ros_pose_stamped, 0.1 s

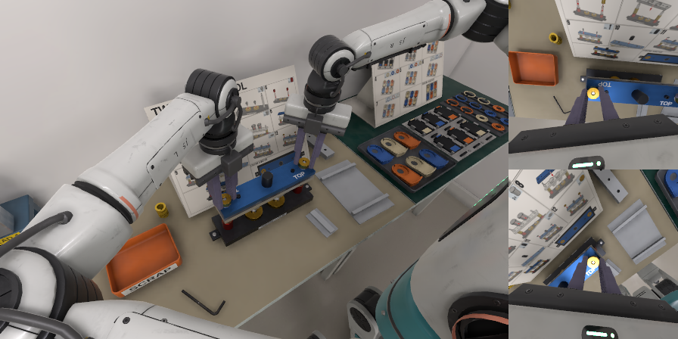R 444 -4 146, 0 0 -100, -79 -61 0, 27. L 451 220 144, -1 0 -100, 20 -98 0, 27. Base. Camera 157 343 605, 54 -37 -76, -54 -84 2
right_pose: {position: {x: 0.4442, y: -0.0042, z: 0.1458}, orientation: {x: -0.897, y: 0.443, z: 0.000, w: 0.001}}
right_gripper: {position: 0.0269}
left_pose: {position: {x: 0.4506, y: 0.2196, z: 0.1443}, orientation: {x: 0.995, y: 0.102, z: -0.003, w: 0.000}}
left_gripper: {position: 0.0269}
base: {forward: 0.0000, left: 0.0000, turn_left: 0.000}

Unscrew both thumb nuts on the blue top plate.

right_pose: {position: {x: 0.4433, y: -0.0046, z: 0.1457}, orientation: {x: -0.977, y: 0.213, z: 0.000, w: 0.001}}
right_gripper: {position: 0.0000}
left_pose: {position: {x: 0.4506, y: 0.2196, z: 0.1442}, orientation: {x: 0.941, y: 0.340, z: -0.002, w: 0.001}}
left_gripper: {position: 0.0000}
base: {forward: -0.0003, left: 0.0000, turn_left: 0.000}
